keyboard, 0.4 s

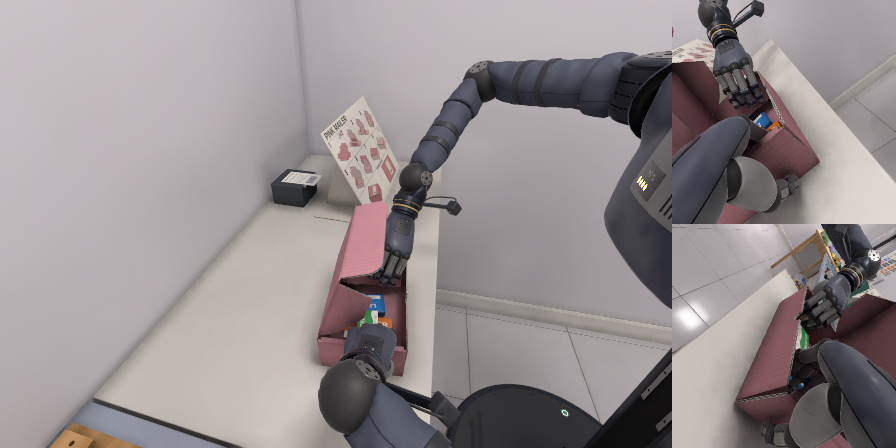R 97 508 537, -33 94 -6, -18 -13 -98, 41, tips 15 15 124, 21 73 125, 4 70 125, -13 68 121, -28 90 109. L 56 523 324, 5 97 22, -28 22 -93, 5, tips 16 -39 123, 21 -60 123, 4 -58 124, -12 -63 121, -28 -59 109. Base. Camera 543, -2 56 83, 100 4 0

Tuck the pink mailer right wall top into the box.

R> d1 f3 w6 i2 l1 x14 thumb 0 4 0 index 0 -5 0 middle 0 -4 0 ring 0 -5 0 L> x5
